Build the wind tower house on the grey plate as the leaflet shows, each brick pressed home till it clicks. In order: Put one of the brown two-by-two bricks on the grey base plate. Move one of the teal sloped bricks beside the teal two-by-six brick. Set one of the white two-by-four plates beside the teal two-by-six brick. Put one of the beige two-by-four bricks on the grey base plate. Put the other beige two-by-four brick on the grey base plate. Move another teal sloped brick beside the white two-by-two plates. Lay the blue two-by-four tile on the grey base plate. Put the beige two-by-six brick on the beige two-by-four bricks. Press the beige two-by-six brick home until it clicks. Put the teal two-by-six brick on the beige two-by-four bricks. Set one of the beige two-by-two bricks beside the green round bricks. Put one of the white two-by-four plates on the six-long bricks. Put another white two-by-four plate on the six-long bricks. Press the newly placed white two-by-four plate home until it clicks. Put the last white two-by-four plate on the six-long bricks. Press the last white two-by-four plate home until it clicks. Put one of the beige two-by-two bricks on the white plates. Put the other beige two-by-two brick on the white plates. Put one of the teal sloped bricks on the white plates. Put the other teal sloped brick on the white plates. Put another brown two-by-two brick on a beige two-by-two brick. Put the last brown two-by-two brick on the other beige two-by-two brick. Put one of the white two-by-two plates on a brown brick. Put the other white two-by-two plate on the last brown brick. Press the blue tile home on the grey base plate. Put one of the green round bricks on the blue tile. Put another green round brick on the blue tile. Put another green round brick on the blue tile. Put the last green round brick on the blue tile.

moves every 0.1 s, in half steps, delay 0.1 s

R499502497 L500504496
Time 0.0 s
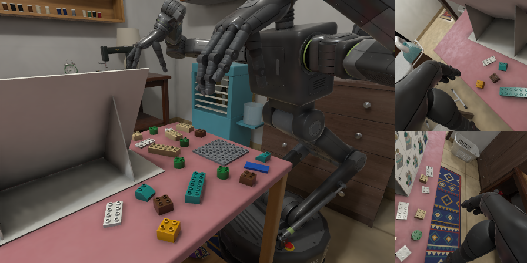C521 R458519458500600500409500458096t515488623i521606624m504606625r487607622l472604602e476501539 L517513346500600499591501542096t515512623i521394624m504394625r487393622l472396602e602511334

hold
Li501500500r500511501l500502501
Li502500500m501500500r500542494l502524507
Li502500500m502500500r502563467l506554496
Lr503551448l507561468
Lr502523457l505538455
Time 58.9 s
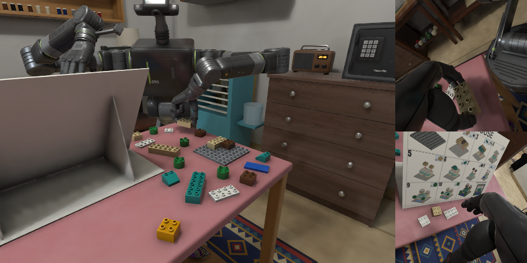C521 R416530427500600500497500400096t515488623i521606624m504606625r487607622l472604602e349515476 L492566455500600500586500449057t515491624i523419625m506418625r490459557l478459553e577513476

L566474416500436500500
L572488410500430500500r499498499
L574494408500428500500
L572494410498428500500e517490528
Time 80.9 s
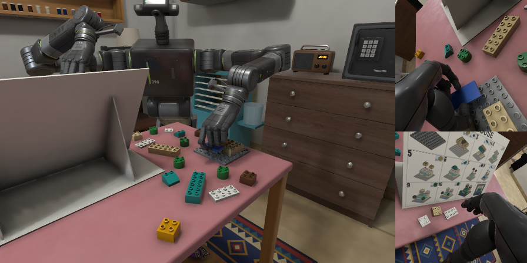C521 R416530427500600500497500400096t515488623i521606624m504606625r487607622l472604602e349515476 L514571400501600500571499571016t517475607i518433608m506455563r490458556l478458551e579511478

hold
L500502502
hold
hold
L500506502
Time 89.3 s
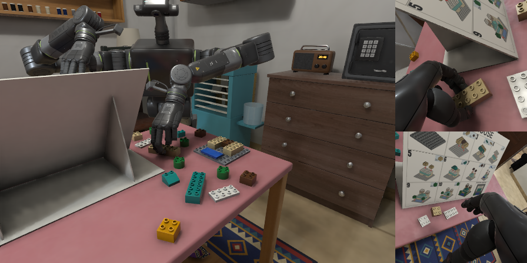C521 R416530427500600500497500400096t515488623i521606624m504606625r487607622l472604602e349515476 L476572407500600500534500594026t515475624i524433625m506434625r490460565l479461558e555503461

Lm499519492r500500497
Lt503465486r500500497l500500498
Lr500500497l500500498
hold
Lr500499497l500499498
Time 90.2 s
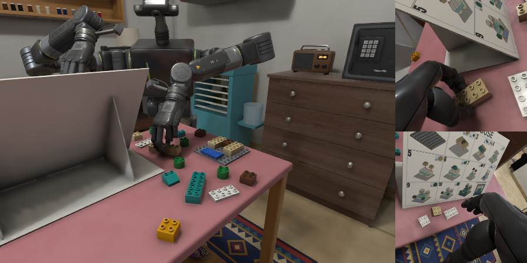C521 R416530427500600500497500400096t515488623i521606624m504606625r487607622l472604602e349515476 L477570408500600500535500594025t515474624i524434625m506434625r490459558l479459553e556502461

L580450514500520500500e571480554
L609464519502526500500r499498499e590494572
L621480521500530500500e594510582
L625492521500530500500e586520584
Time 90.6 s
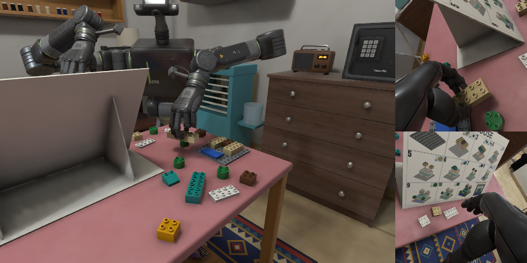C521 R416529427500600500497500400096t515488623i521606624m504606625r487607622l472604602e349515476 L494561410500600500548500588025t515474624i524434625m506434625r490458556l478459551e570499471

L623492519500530500500
L619492519500530500500
L609500521500528500500
L576514514500522500500
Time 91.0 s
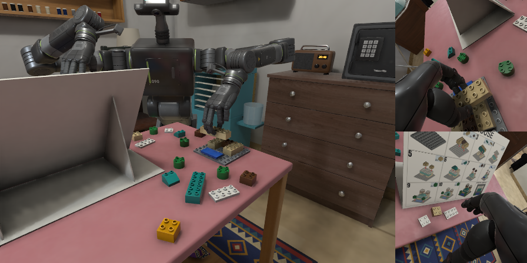C521 R417530427500600500497500400096t515488623i521606624m504606625r487607622l472604602e349515476 L519559414499600499565501576025t515474624i524434625m506434625r490457556l478459551e586505489

L544530509502512498500
L516526504500506498500
L504512502500502498500
hold
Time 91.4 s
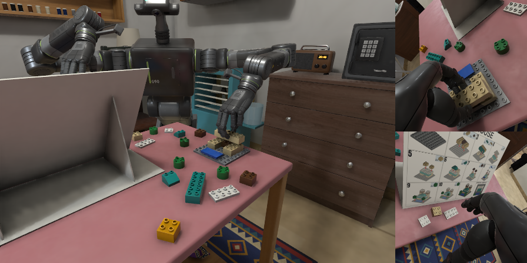C521 R417530427500600500497500400096t515488623i521606624m504606625r487607622l472604602e349515476 L527563416499600500571501570025t515474624i524434625m506434625r490457556l478459551e590509495

hold
L496506502500502498500
L496512502498504498500
L496514502
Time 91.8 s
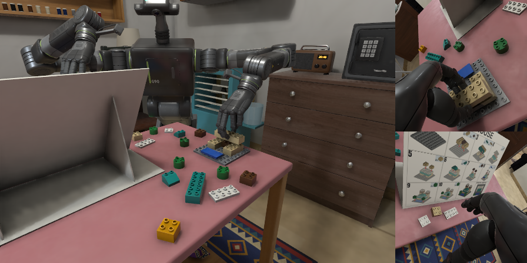C521 R417530427500600500497500400096t515488623i521606624m504606625r487607622l472604602e349515476 L527564416500600500572500570025t515474624i524434625m506434625r490457556l478459551e590509495

L498514502i497517494m500520491
hold
hold
hold
L500514502
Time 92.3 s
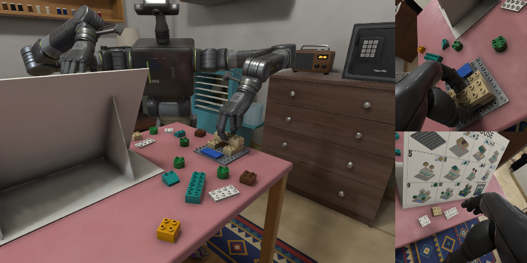C521 R417530427500600500497500400096t515488623i521606624m504606625r487607622l472604602e349515476 L527565416500600499572501569025t516474624i523434625m507434625r490457556l478459551e590510495

L500524504
L500532504
L500538504
L500538504m498517493
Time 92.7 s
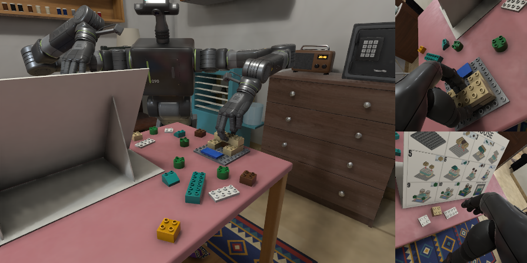C521 R417529427500600500497500400096t515488623i521606624m504606625r487607622l472604602e349515476 L527566415500600498572502569025t515475624i523435624m507435624r490457556l478459551e590510495

hold
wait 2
L502522504
L502514504e500492500
L502506504
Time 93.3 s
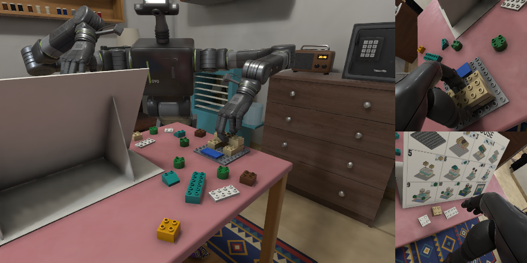C521 R416530427500600500497500400096t515488623i521606624m504606625r487607622l472604602e349515476 L527567415500600498572502569025t515476624i522435624m506436624r490457556l478459551e590511494

L502500504t503471491i499511497m499513496
L502500504t501490498i500504499m500505499
L500500504t500501500i500500499m500500499
Lt500501500i500499500m500499500
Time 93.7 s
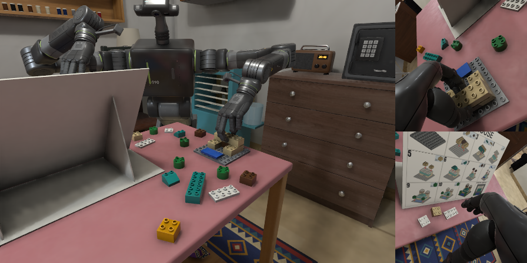C521 R416530427500600500497500400096t515488623i521606624m504606625r487607622l472604602e349515476 L527566415500600499572501569026t515476624i523435624m506435624r490457556l478459551e590510495

Lt500501500i500498500m500498500
Lt500501499i500498500m500498500
Lt500505499i500494500m500494500r500501501l500501501
Lt500506500i500492501m500492501r500501502l501502503
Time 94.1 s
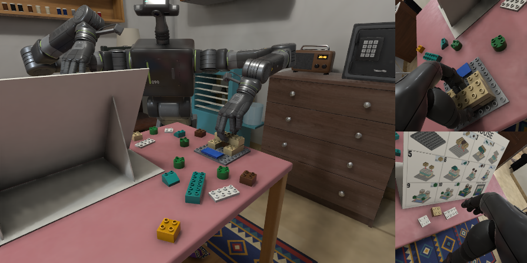C521 R417529427500600500497500400096t515488623i521606624m504606625r487607622l472604602e349515476 L527566416500600499572500569032t515479624i523432624m506433624r490457556l478459551e590510495

Lt500503500i501494501r500502506l501502505
Lm500496501r500501504
L500500502t500499500i501499500r500503504
L500488502r500502503l500500502
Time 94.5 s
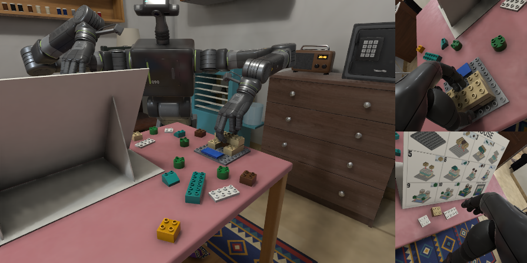C521 R417529427500600500497500400096t515488623i521606624m504606625r487607622l472604602e349515476 L527566416500600499572500569043t515483624i523425625m506425625r490459561l479461555e590510495

L500472502r500501503
L498464500502500500500l500500502
L498468500r500499502
L498480500l501500502
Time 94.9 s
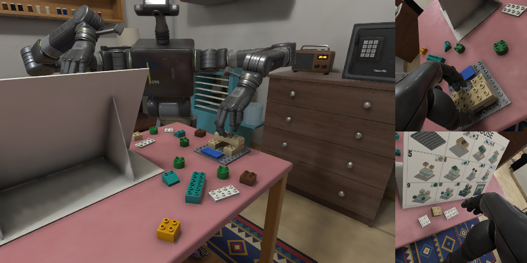C521 R417529427500600500497500400096t515488623i521606624m504606625r487607622l472604602e349515476 L527561416500600499572500569043t515483624i524425625m506425625r490461564l478461558e590509495

hold
Lr500500501
Lt500497500i500502500m500503500
Lt500495500i500504500m500505500
Lm500505500
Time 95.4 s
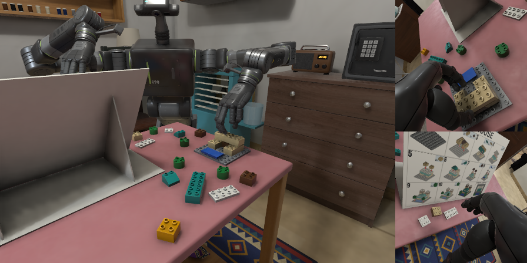C521 R417530427500600500497500400096t515488623i521606624m504606625r487607622l472604602e349515476 L527559416500600500572500569043t515483624i524425625m506425625r490460566l479461559e590508495

Lt500496500i500504500m500505500
Lt500496500i500504500m500505500
Li500504500m500505500
Lt500496500i500504500m500505500
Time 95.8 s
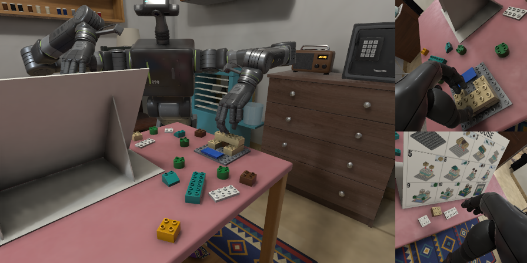C521 R417530427500600500497500400096t515488623i521606624m504606625r487607622l472604602e349515476 L527559416500600500572500569032t515478624i524430625m506431625r490460566l479461559e590508495

Lt500496500i500504500m500505500
Lt500496500i500504500m500505500
Lt500496500i500504500m500505500
Lt500496500i500504500m500505500
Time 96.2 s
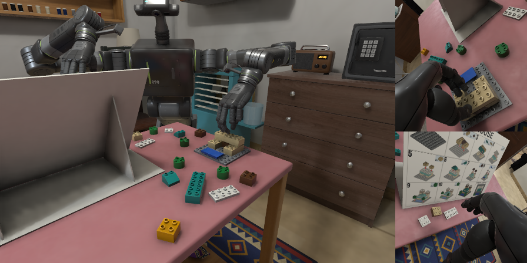C521 R417530427500600500497500400096t515488623i521606624m504606625r487607622l472604602e349515476 L527559416500600500572500569022t515473624i524435625m506437625r490460566l479461559e590508495

Lt500496500i500504500m500505500
Lt500496500i500504500m500505500
Lt500496500i500504500m500506500
Lt500496500i500504500m500505500
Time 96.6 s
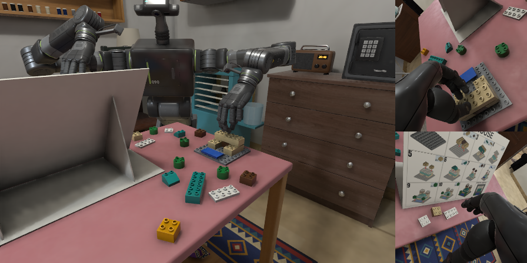C521 R417530427500600500497500400096t515488623i521606624m504606625r487607622l472604602e349515476 L527559416500600500572500569012t515468624i524440625m506444626r490460566l479461559e590508495

Lt500495500i500504500
Lt500495500i500504500
Lt500495500i500505500
L500504502t499495500i500505500
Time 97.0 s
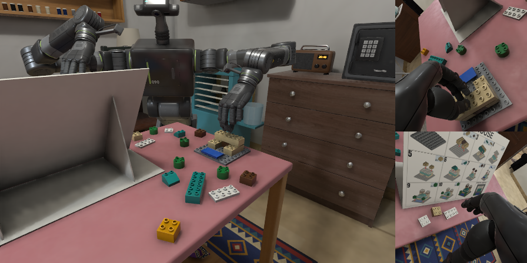C521 R417530427500600500497500400096t515488623i521606624m504606625r487607622l472604602e349515476 L527559416500600500572500569000t516462624i524445625m506449626r490460566l479461559e590508495

L502512504t500497499i499501500m500502499
L504522506t501486494i498506497m499507496r500499498l500500499
L502526506t503474487i496512494m498513492r500500497l500500497
L500528504t502481492i498509496m499509495r500500497l501500497
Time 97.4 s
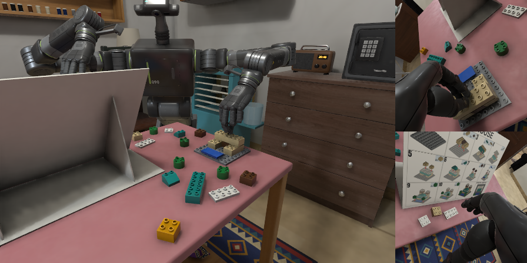C521 R417530427500600500497500400096t515488623i521606624m504606625r487607622l472604602e349515476 L527561416500600500572500569000t515458624i523449625m506450625r490460566l479461559e590509495

L502534504t501491497i499504499m499504498r500500497l501499497
L504542504r500500497l501499498
L504544506t503478490i498508497m498510495r500500497l500500498
Lt505467482i497514493m498515491r500500497l500500498
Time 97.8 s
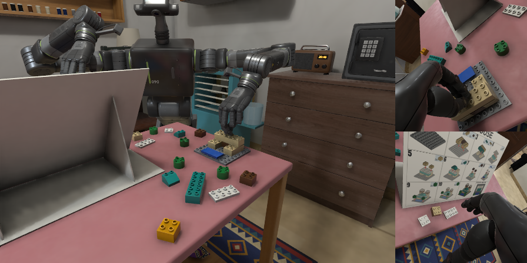C521 R416530427500600500497500400096t515488623i521606624m504606625r487607622l472604602e349515476 L527562415499600498572502569000t515457624i523451624m506451624r490460562l479460556e590509495

Lm500514491l500500498
Lr500499497l500499498
Ll500499498
hold
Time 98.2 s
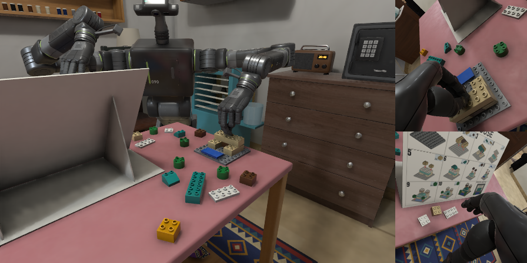C521 R416530427500600500497500400096t515488623i521606624m504606625r487607622l472604602e349515476 L526562416499600498572502569000t513456623i520452623m505453624r490460558l479460553e590510495

Lr500499499l500499499
L512532504l500499499
L512516504r499499499
L510498502i499514493r499499499e498486500
L506478500502500498500r500498499
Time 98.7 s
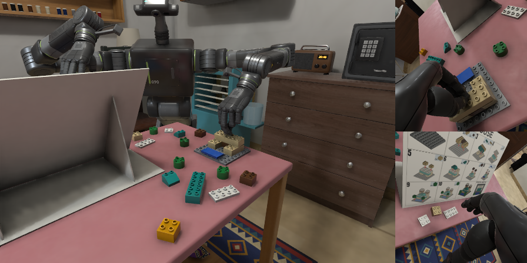C521 R416530427500600500497500400096t515488623i521606624m504606625r487607622l472604602e349515476 L526562416499600499572501569000t513456623i520451624m505453624r490458556l478458551e590510495

L500462502
L496452502r500499500
L496464502i496515492
hold
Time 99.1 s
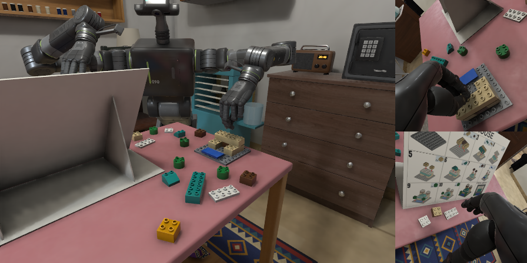C521 R417530427500600500497500400096t515488623i521606624m504606625r487607622l472604602e349515476 L527556416500600500572500569000t515453622i523450625m505453624r490457556l478458551e590507495

L498498502
Li495514493
Lt504478488i496510495m500510493r500499498l500499498
L500502502t502487494i497506498m499506497
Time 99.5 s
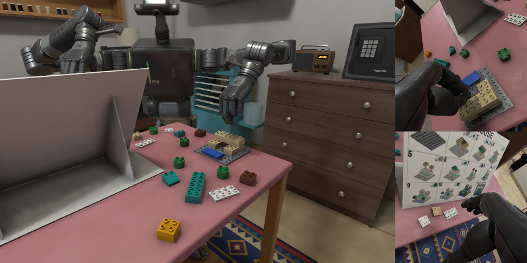C521 R417529427500600500497500400096t515488623i521606624m504606625r487607622l472604602e349515476 L527553416500600500572500569000t515452622i525451624m505453624r490457556l478458551e590506495

L510502502t500495497i499502499m500501499r500499498
L516504502t500504501i501499501m501497502
L514518504t499504500r500501501l501501502
L508532504t499503500r500502503l501502503
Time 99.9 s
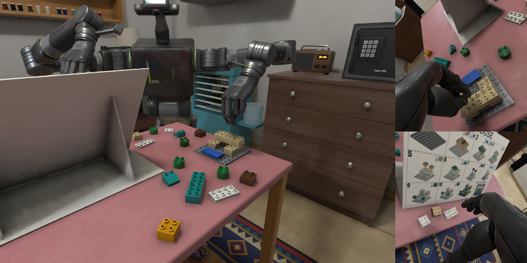C521 R417529427500600500497500400096t515488623i521606624m504606625r487607622l472604602e349515476 L529553416500600500572500569000t515454622i525449625m504452624r490456554l478457549e590507496

L504538506r500502505l501502504
L502538506l501501503
L500536504i499501499r500500503l500501502
L500534502l500500502
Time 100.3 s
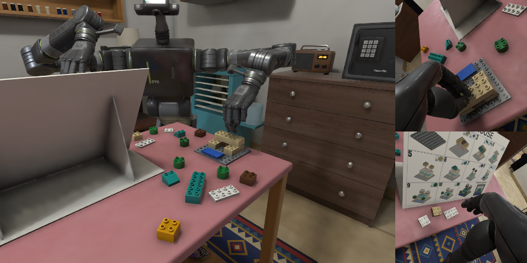C521 R417530427500600500497500400096t515488623i521606624m504606625r487607622l472604602e349515476 L530561416500600500572500569000t516456622i525448626m505452625r490458559l479459553e591509497

L500534502r500500501
L502544502
L504544504m500499502
Lt500496499i500499501m500501501r500501501l501501501
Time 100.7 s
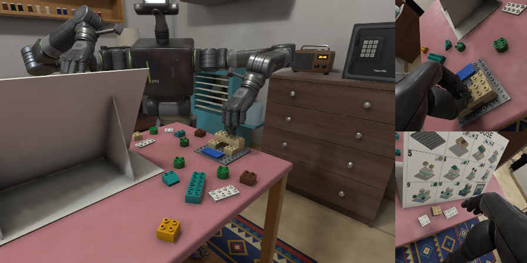C521 R416529428500600500497500400096t515488623i521606624m504606625r487607622l472604602e349515476 L529562416499600499572502569000t515458622i524451624m505453624r490458560l478459555e591510496

L506540502t500495499r500501502
Lt501494499
Li500498501l500500501
hold
Lm501500500
L506532502t501493499i500499500m501501500e500494500
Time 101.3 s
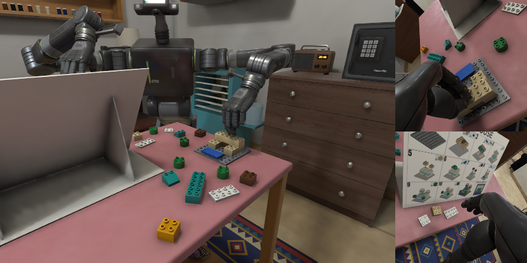C521 R416530428500600500497500400096t515488623i521606624m504606625r487607622l472604602e349515476 L529562416499600499572502569000t515459623i523453624m505455624r490459562l479460556e591510496

L504516502
L502496500
L500476500
L498458500
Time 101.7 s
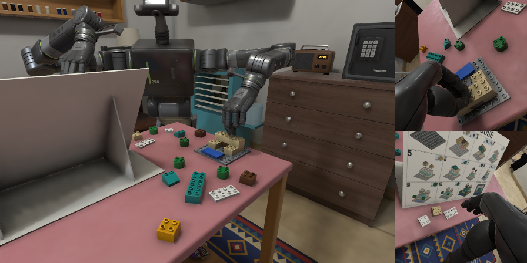C521 R416530427500600500497500400096t515488623i521606624m504606625r487607622l472604602e349515476 L530562416500600500572500569000t516457624i524449625m506454624r490459562l479460556e591509496

L496450502m500500498r500500501
L496464502t499495498i498504499
L498484500t500493497i498505498m500501498
Lt500491497i498506498m500503498r500500499
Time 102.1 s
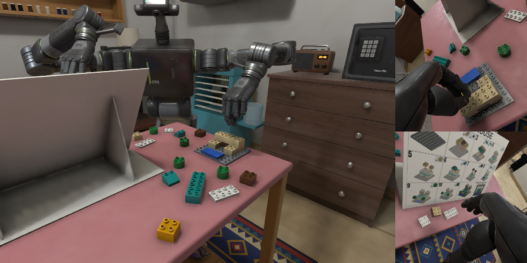C521 R417529427500600500497500400096t515488623i521606624m504606625r487607622l472604602e349515476 L529554416500600500572500569000t516455623i524448626m506452624r490459563l479460557e590507496

Lt500491496i498507497m499504498l500500499
Lt500494498i499506498m499503499r500500497l501499498
L498500500t499500500i500503499m499500500l501499498
L492486488500494500500m500499500r500499498l500499498
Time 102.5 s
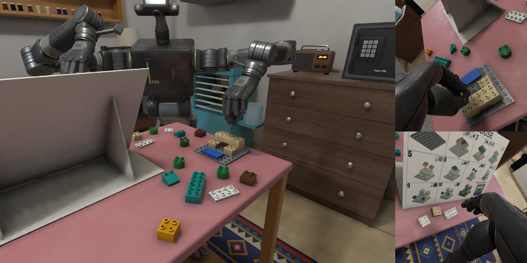C521 R417529427500600500497500400096t515488623i521606624m504606625r487607622l472604602e349515476 L529553416500600500572500569000t516455623i524448626m506452624r490459561l479460556e590507496

L481476468500488500500t499501500i499501500m500498501l500500499
L464488433500478500500t499514503i501489503m501485504r500500501l500500501e461470441
L448510401500468498500t499539503i503467503m501466505r500501504l501501504e438466415
L439524381500460498500t499553499i503453499m500449501r500501505l500500503e420472402
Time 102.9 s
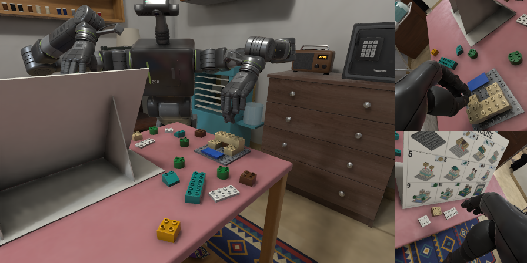C521 R417529427500600500497500400096t515488623i521606624m504606625r487607622l472604602e349515476 L526550409500600500567500575000t516458624i525445627m506448626r490458560l479459554e587504490

L437528378500458500500t500543496i499465497m500462498r500501505l500500503e405484398
L435528376498458500500i496477495m500475496r499500502l500500502e394490403
L437528380498458500500t500508498m500491497r499500501e382500407
L439530381496458500500l500501501e372508415
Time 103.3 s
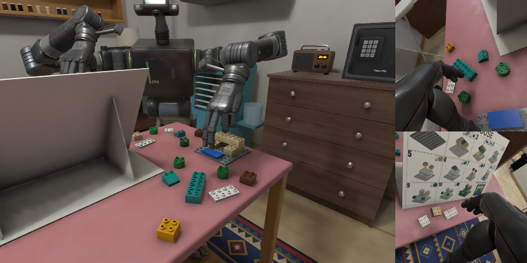C521 R417530427500600500497500400096t515488623i521606624m504606625r487607622l472604602e349515476 L515554387500600502546499589092t515508624i526402627m506400628r491460565l479460558e568500470

L443532389496462498500m500499499
L458540421498472498500
L475546455498484500500
L494532482498492500500
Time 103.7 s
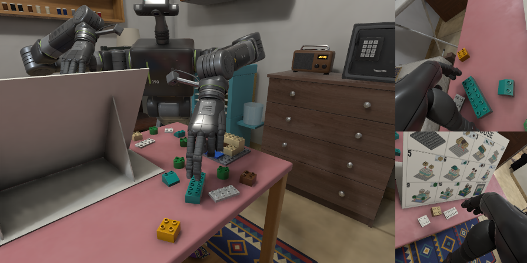C521 R416530427500600500497500400096t515488623i521606624m504606625r487607622l472604602e349515476 L502561362500600501519499598096t515513623i524394624m506394625r490460566l478461559e544504455

hold
L500502502
hold
hold
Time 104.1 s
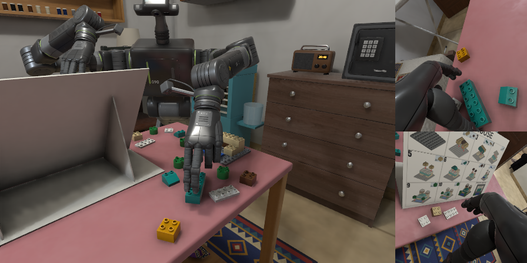C521 R416529427500600500497500400096t515488623i521606624m504606625r487607622l472604602e349515476 L501565360500600501516499599096t515513623i524394624m506394625r490460566l478461559e540507454

hold
hold
L502502504
hold
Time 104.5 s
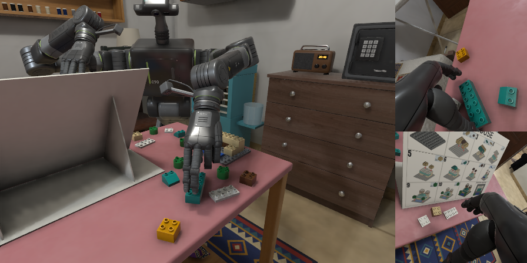C521 R416530427500600500497500400096t515488623i521606624m504606625r487607622l472604602e349515476 L501565360500600501516499599096t515513623i524394624m506394625r490460566l478461559e540507454

L502502502
hold
hold
hold
L500518504498500500500
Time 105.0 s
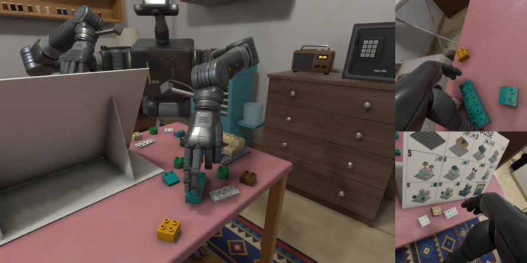C521 R416530427500600500497500400096t515488623i521606624m504606625r487607622l472604602e349515476 L502565360500600501516499599096t515513623i524394624m506394625r490460566l478461559e540507454

L502534504
L502540504
L502530502
L500518504
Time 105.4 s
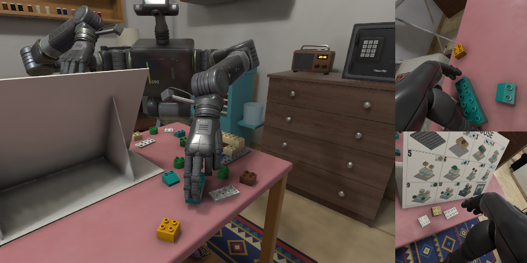C521 R416530427500600500497500400096t515488623i521606624m504606625r487607622l472604602e349515476 L502570360500600500516500599096t515513623i524394624m506394625r490460566l478461559e541509454

L500508504
hold
Lt500497501i500502501m500503500
Lt500495501i500505501m500505500
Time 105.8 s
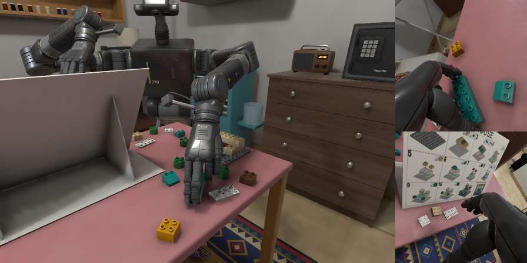C521 R416530427500600500497500400096t515488623i521606624m504606625r487607622l472604602e349515476 L502572360500600500516500599096t515512623i524394624m506394625r490460566l478461559e541510454

Lm500505500
Lt500495501m500505500
Lt500498501i500497499m500505500
Lm500505500
